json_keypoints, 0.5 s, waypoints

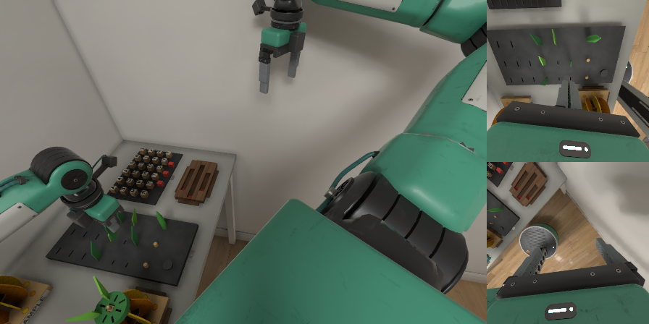R 410 -527 402, 0 0 -100, 0 -100 0, 110. L 534 -41 151, 0 0 -100, -94 -34 0, 2. Base. Camera 110 -63 655, 47 -52 -71, -74 -67 0
{"right": {"points": [410.3, -527.2, 522.5, 409.9, -461.9, 402.6, 409.9, -591.9, 402.3]}, "left": {"points": [533.4, -40.1, 271.2, 523.1, -44.4, 151.2, 544.0, -36.8, 151.2]}, "base": [0.0, 0.0, 0.000]}

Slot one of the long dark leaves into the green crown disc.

{"right": {"points": [410.0, -526.8, 522.5, 409.8, -461.7, 402.6, 409.8, -591.7, 402.5]}, "left": {"points": [408.1, -12.8, 345.7, 397.3, -11.4, 225.8, 417.2, -14.5, 225.6]}}
